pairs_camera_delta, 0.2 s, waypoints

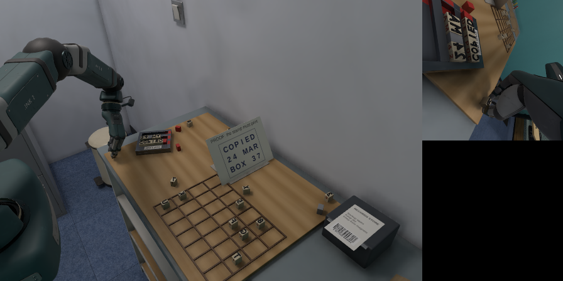R -343 37 1048, -36 84 41, 50 55 -67, 7, tips 15 31 125, 15 63 125, 6 43 72. Base. Camera 655, -6 -81 -58

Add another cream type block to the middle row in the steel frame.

position x=-1 y=-1 z=-1 rotation rx=-1.9 ry=-4.7 rz=+0.8 grip=-3 thumb thumb_x=+0 thumb_y=+2 thumb_z=-1 index index_x=+0 index_y=-2 index_z=-1 middle middle_x=+0 middle_y=+0 middle_z=+0 | base forward=+0 left=+0 turn_left=+0.0
